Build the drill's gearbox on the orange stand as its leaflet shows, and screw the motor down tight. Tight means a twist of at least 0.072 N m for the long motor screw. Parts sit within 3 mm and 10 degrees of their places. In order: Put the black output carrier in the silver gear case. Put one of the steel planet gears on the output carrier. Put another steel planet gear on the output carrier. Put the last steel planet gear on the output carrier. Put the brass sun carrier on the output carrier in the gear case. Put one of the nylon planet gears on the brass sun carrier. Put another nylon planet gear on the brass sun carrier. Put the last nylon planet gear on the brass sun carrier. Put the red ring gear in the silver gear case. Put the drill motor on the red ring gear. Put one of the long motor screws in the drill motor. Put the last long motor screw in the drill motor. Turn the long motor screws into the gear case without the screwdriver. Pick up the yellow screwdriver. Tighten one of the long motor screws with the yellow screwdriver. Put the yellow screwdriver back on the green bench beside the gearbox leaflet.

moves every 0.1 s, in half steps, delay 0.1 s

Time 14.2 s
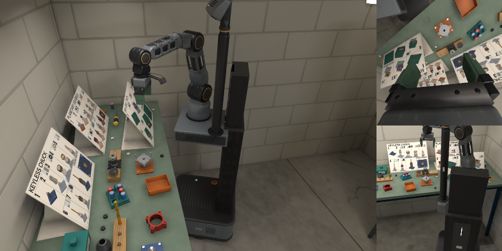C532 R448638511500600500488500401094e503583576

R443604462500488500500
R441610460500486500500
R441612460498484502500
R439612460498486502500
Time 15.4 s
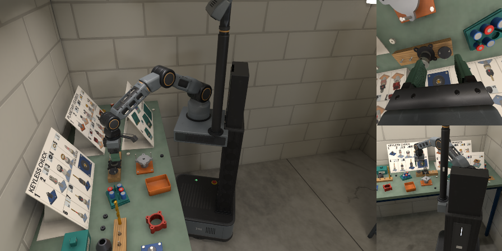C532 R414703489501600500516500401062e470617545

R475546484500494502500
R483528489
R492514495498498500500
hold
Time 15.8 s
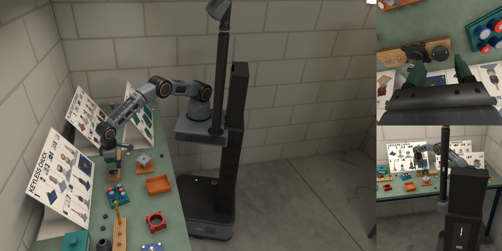C532 R409712486500600500520500402062e465630542

hold
hold
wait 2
R498518498
R498534496
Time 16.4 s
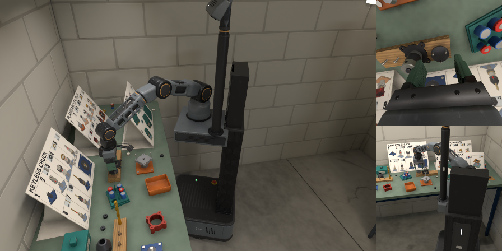C532 R409712486500600500520500402062e465630542

R498544498
R498538498500500502500
R498528500
R500520500500500500460
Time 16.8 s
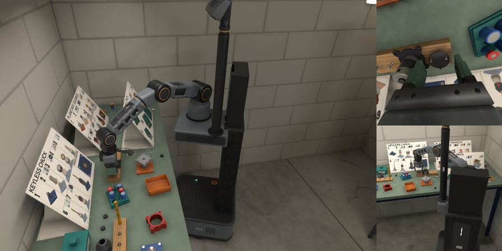C532 R409720485500600500520500402062e464636540

R500510500500500500460
R500504500500500500460
hold
hold
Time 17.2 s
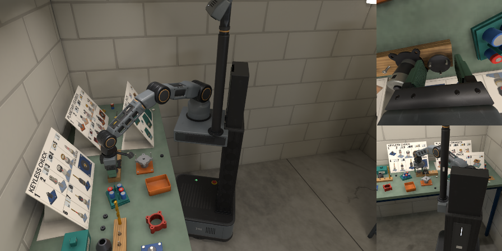C532 R409722485500600500520500402062e463637540

R500500500500500500460
R500500500500500500460
R500500500500500500490
R500500502500500500490
R500500502500500500490
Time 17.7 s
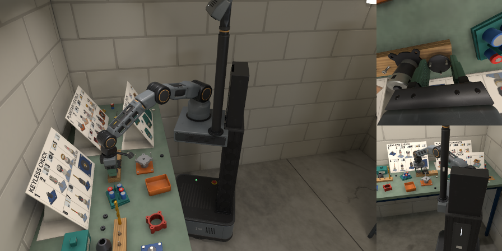C532 R409722485500600500520500402046e463637540

hold
R500500500
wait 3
R500478500
R500456500
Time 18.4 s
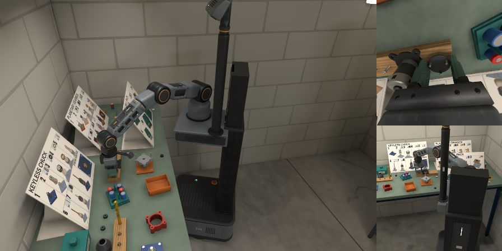C532 R409722485500600500520500402046e463637540

R502436500
R506432504
R523424510
R546420523
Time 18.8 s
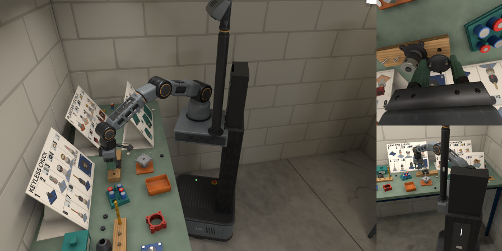C532 R409709485500600500520500402046e465630541

R575428535500500498500
R597446545
R610470552
R608486556502500498500
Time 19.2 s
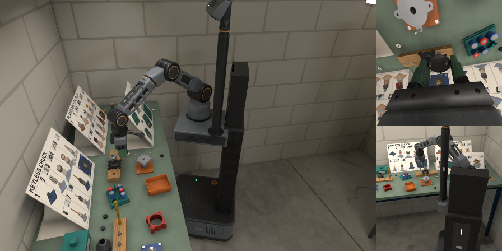C532 R425696493500600500520500402046e475610548

R591504560
R564520560500502500500
R535540544
R516550525
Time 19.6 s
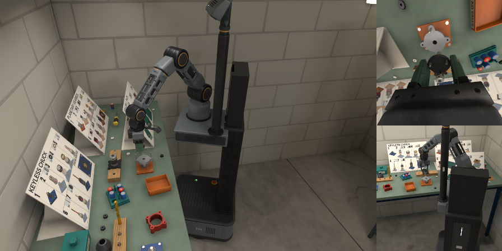C532 R443699506500600500519500402046e486596556

R505546508
R500532502
R502514502
R500504500
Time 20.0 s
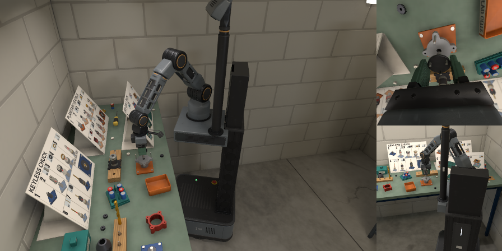C532 R443706507500600500519500402046e484598554

hold
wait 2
R500500502500500502500
R502504502498500502500
R504508502
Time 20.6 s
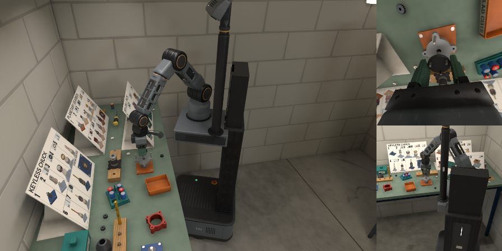C532 R443707507500600500519500402046e484598554

R502510500
R500512500
R500512500
R500512500
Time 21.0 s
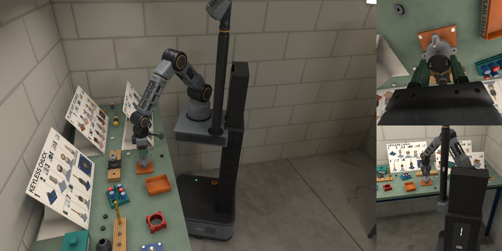C532 R444709507499600499519499402046e483599554

R500512500
R500510500
R500510500
R500510500
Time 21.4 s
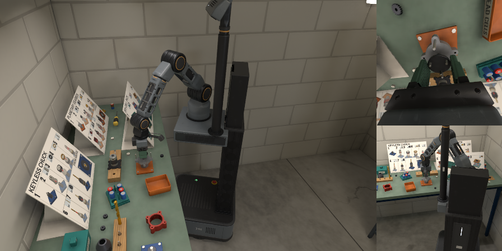C532 R443711507499600499519499402046e482600553

R500510500
R500510500
R500512500
R500512500
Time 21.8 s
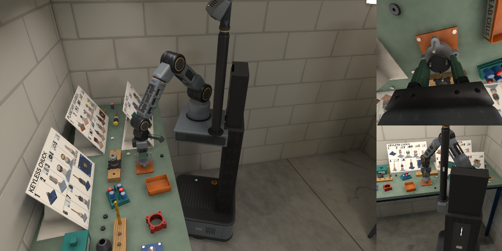C532 R443714507499600499519499402046e482601552

R500510500
R500510500
R500512500
R500512500
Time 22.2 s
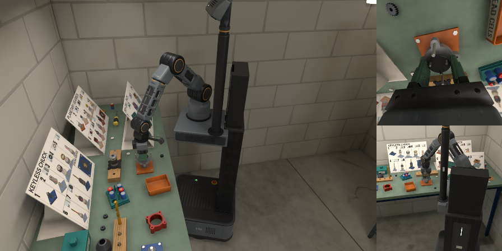C532 R443716507499600499519499402046e481603551

R500510500
R500508500
hold
hold
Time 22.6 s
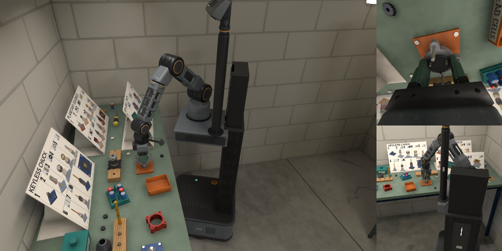C532 R443718507499600499519499402046e480604550

hold
R500500500500500500514
R500500500500500500508
hold
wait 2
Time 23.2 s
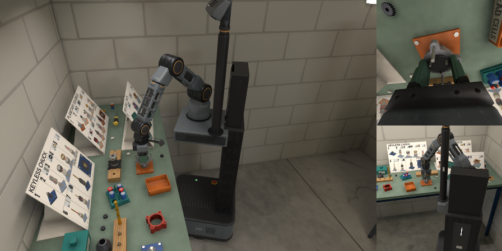C532 R443719507499600499519499402051e480604550

hold
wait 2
R500478500
R500454500502500502500
R500436502
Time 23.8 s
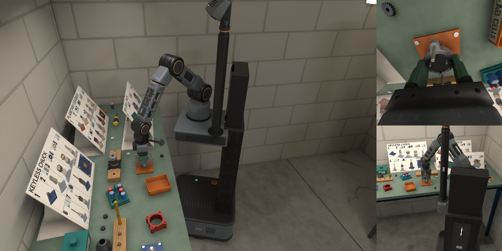C532 R443717507499600499519499402054e480603550

R504436506502500500478
R510448525500500498500
R520466549
R535496574500498498500
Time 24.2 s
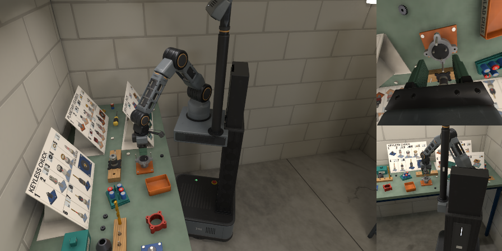C532 R444705509499600500519500402053e485596556

R548524583
R555554570
R556572550
R548570529502498500500
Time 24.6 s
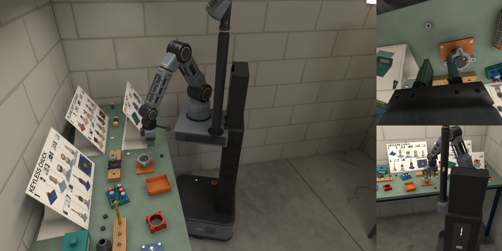C532 R453709524500600500520500402032e489591562

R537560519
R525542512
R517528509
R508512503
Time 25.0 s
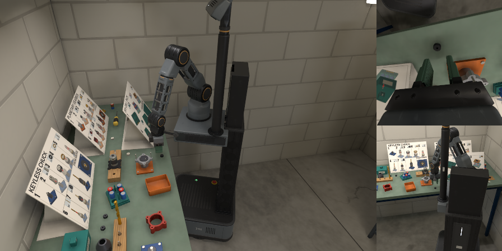C532 R461721529500600501521501402032e486595558

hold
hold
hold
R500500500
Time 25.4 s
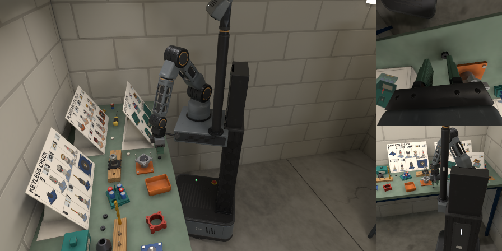C532 R462723529500600500521501402032e486596557

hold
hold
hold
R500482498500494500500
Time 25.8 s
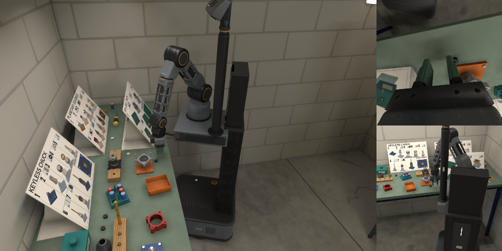C532 R462723529500600500521501402032e486596557

R500466494500486498500
R499468490500470498500
R499482488500456496500
R497492486502442496500
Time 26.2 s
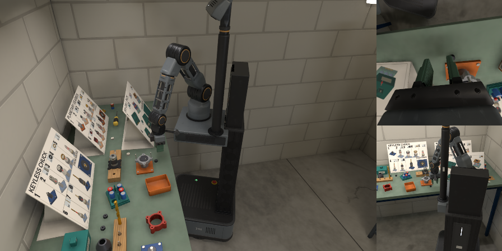C532 R462718528500600500531500405032e488593559

R497494488502432496500
R498498494504428496500
R498498494502426498500
R500500496502426498500
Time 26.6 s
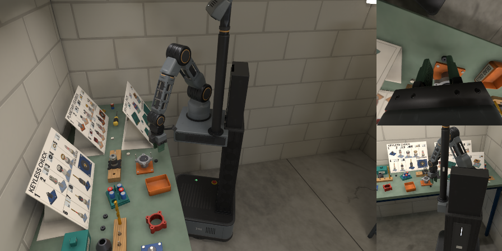C532 R462717526503600503570500429032e488594558

R500500498500426500500
R500502498500426500500
R500502498500426500500
R500502498500426500500
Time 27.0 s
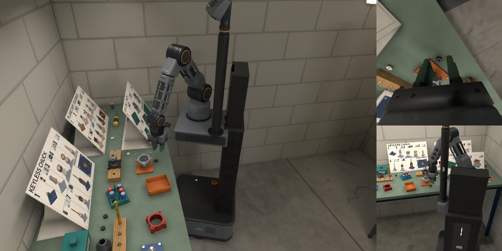C532 R462717525501600504597500474032e489594558

R498500500498428500500
R498500500498428500500
R500500500498426500500
R500500500498426500500
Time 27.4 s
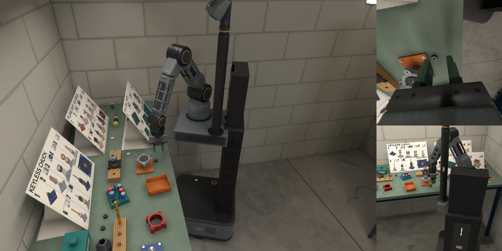C532 R461717525499600504596500527032e489594557

R500500500498426498500
R500500498500426498500
R500502496500426500500
R500504496500426500500
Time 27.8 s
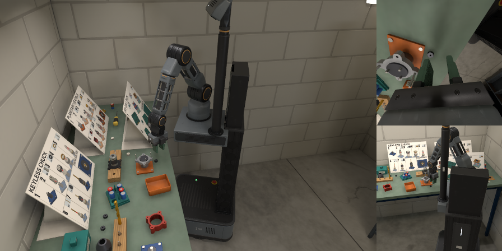C532 R461717525498600502564500577032e489594558

R502506496500426498500
R499510492498426498500
R499512490498426498500
R499514490500430500500
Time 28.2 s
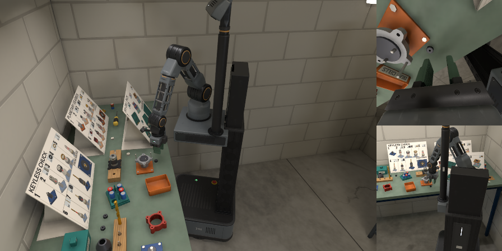C532 R462718523498600500523500597032e489594557

R499514488500436500500
R497514488500446500500
R497512490500456500500
R498508494500470500500
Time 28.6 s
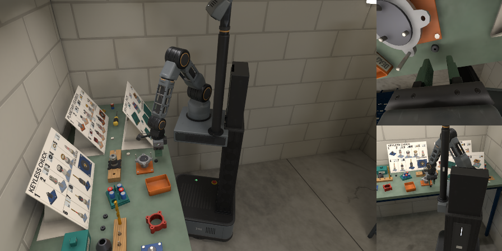C532 R461721521498600500477500597032e487597554

R500504496500482500500
R500502498500492500500
hold
hold
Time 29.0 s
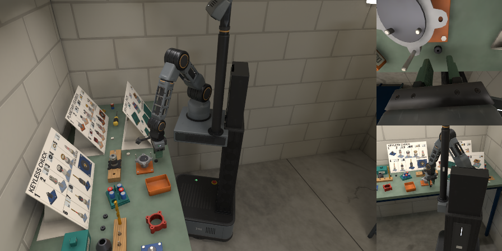C532 R461723520498600500462500593032e486598553

R500520500498500500500
R498538498
R498546498
R500540498
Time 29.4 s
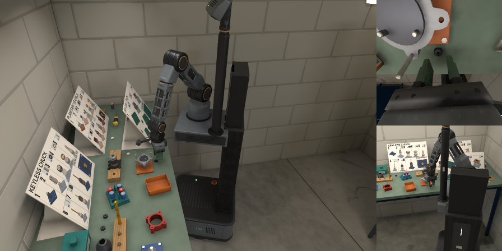C532 R461728520498600499462500593032e484602550

R502532500
R500522500500500500468
R498510500
hold
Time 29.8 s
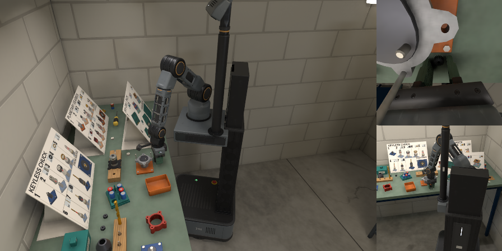C532 R461733520499600499462500593032e482605547

hold
R500506500
hold
hold
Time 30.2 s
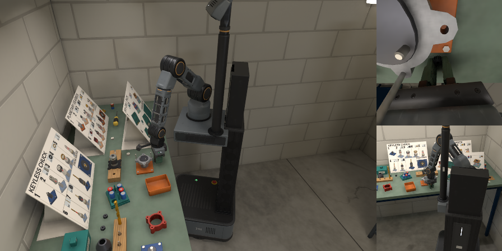C532 R461733520499600499462500593016e482605547

hold
R502484500500504502500
R502462502500510502500
R503452508498526502500
R503456514498544500500
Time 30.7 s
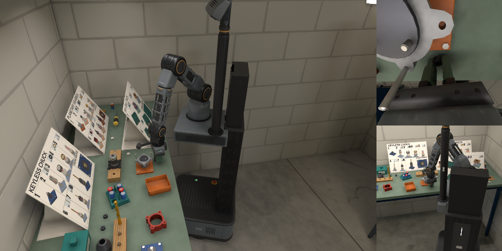C532 R461728520498600499467500594016e485600551

R501464512500560500500
R497470508502568500500
R492472507502572502500
R488474505500572502500
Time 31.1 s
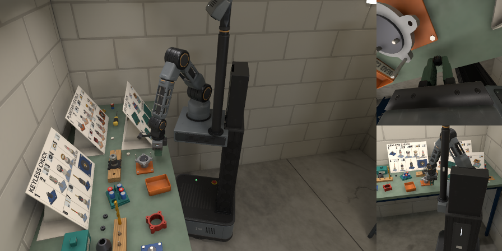C532 R461722522497600500504500600016e487597554

R488476503500572500500
R486476501500572500500
R486478501500572500500
R488478501500574500500
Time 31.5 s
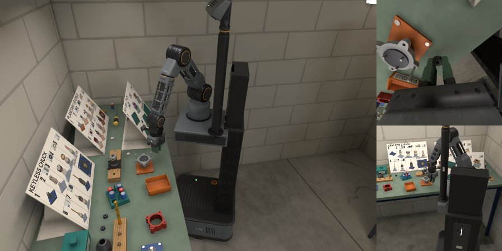C532 R459716523497600501552500585016e488594557

R488480499500574500500
R488480497500574500500
R488482497500572500500
R490482495500570500500
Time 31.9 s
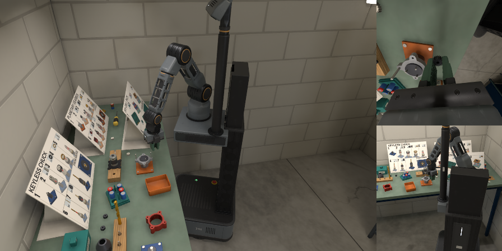C532 R456712522498600503591500541016e489593560

R487482493500570500500
R487480491500572500500
R487482491500574500500
R487482489500572500500
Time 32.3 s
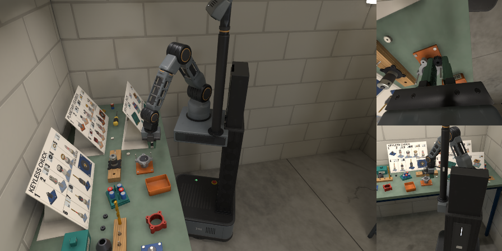C532 R453708521500600503600500491016e489592561

R487484485500574498500
R485484483498572500500
R487486483500572500500
R487488481500572500500
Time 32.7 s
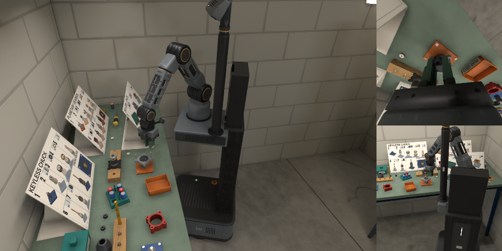C532 R450704518502600502582500442016e488593560

R486492479500574500500
R486494477498572500500
R486496477498572500500
R486498475500572500500
